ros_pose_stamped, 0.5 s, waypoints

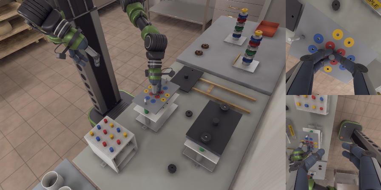R 403 -295 398, -2 25 -97, -96 -27 -5, 44, tips 0 -31 145, 12 30 147, -12 30 147. L 578 -112 180, 0 4 -100, 49 -87 -4, 4, tips 0 10 143, 12 -11 145, -12 -11 145. Base. Camera 952 -577 800, -49 48 -73, 77 64 -9
right_pose: {position: {x: 0.4028, y: -0.2955, z: 0.3975}, orientation: {x: -0.793, y: 0.596, z: 0.083, w: 0.094}}
right_gripper: {position: 0.0438}
right_thumb: {thumb_x: 0.0000, thumb_y: -0.0309, thumb_z: 0.1451}
right_index: {index_x: 0.0115, index_y: 0.0301, index_z: 0.1468}
right_middle: {middle_x: -0.0115, middle_y: 0.0299, middle_z: 0.1466}
left_pose: {position: {x: 0.5783, y: -0.1120, z: 0.1799}, orientation: {x: -0.968, y: -0.251, z: -0.003, w: 0.021}}
left_gripper: {position: 0.0042}
left_thumb: {thumb_x: 0.0000, thumb_y: 0.0104, thumb_z: 0.1433}
left_index: {index_x: 0.0115, index_y: -0.0106, index_z: 0.1453}
left_middle: {middle_x: -0.0115, middle_y: -0.0112, middle_z: 0.1449}
base: {forward: 0.0000, left: 0.0000, turn_left: 0.000}

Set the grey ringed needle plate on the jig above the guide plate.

right_pose: {position: {x: 0.4028, y: -0.2954, z: 0.3976}, orientation: {x: -0.793, y: 0.596, z: 0.082, w: 0.094}}
right_gripper: {position: 0.0436}
right_thumb: {thumb_x: 0.0000, thumb_y: -0.0310, thumb_z: 0.1451}
right_index: {index_x: 0.0115, index_y: 0.0302, index_z: 0.1467}
right_middle: {middle_x: -0.0115, middle_y: 0.0300, middle_z: 0.1465}
left_pose: {position: {x: 0.5782, y: -0.1121, z: 0.1727}, orientation: {x: -0.968, y: -0.251, z: -0.004, w: 0.020}}
left_gripper: {position: 0.0000}
left_thumb: {thumb_x: 0.0000, thumb_y: 0.0005, thumb_z: 0.1392}
left_index: {index_x: 0.0115, index_y: -0.0008, index_z: 0.1414}
left_middle: {middle_x: -0.0115, middle_y: -0.0018, middle_z: 0.1409}
base: {forward: 0.0001, left: 0.0000, turn_left: 0.000}
